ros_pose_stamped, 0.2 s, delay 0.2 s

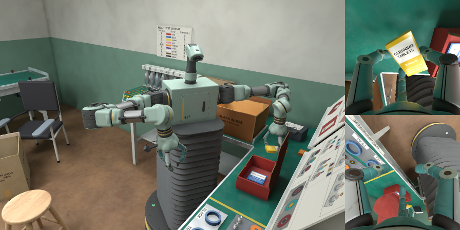R 391 -220 190, 3 20 -98, -89 44 7, 60, tips 0 -38 140, 33 19 139, -33 19 140. L 295 415 97, 5 2 -100, 92 -39 4, 60, tips 0 48 147, 27 -17 145, -28 -18 145. Base. Camera 1185 -495 801, -86 29 -41, 32 95 1
right_pose: {position: {x: 0.3909, y: -0.2202, z: 0.1904}, orientation: {x: -0.522, y: 0.847, z: 0.080, w: 0.065}}
right_gripper: {position: 0.0602}
right_thumb: {thumb_x: 0.0000, thumb_y: -0.0382, thumb_z: 0.1399}
right_index: {index_x: 0.0328, index_y: 0.0188, index_z: 0.1393}
right_middle: {middle_x: -0.0332, middle_y: 0.0190, middle_z: 0.1398}
left_pose: {position: {x: 0.2950, y: 0.4149, z: 0.0974}, orientation: {x: 0.832, y: 0.554, z: 0.026, w: 0.007}}
left_gripper: {position: 0.0597}
left_thumb: {thumb_x: 0.0000, thumb_y: 0.0480, thumb_z: 0.1468}
left_index: {index_x: 0.0273, index_y: -0.0174, index_z: 0.1452}
left_middle: {middle_x: -0.0280, middle_y: -0.0178, middle_z: 0.1450}
base: {forward: 0.0000, left: 0.0000, turn_left: 0.000}

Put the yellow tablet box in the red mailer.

right_pose: {position: {x: 0.3913, y: -0.2204, z: 0.1901}, orientation: {x: -0.522, y: 0.847, z: 0.080, w: 0.065}}
right_gripper: {position: 0.0599}
right_thumb: {thumb_x: 0.0000, thumb_y: -0.0384, thumb_z: 0.1400}
right_index: {index_x: 0.0323, index_y: 0.0192, index_z: 0.1390}
right_middle: {middle_x: -0.0334, middle_y: 0.0196, middle_z: 0.1397}
left_pose: {position: {x: 0.3308, y: 0.3018, z: 0.1179}, orientation: {x: 0.640, y: 0.768, z: 0.018, w: 0.007}}
left_gripper: {position: 0.0441}
left_thumb: {thumb_x: 0.0000, thumb_y: 0.0324, thumb_z: 0.1445}
left_index: {index_x: 0.0269, index_y: -0.0064, index_z: 0.1433}
left_middle: {middle_x: -0.0287, middle_y: -0.0088, middle_z: 0.1437}
base: {forward: 0.0000, left: -0.0001, turn_left: 0.000}
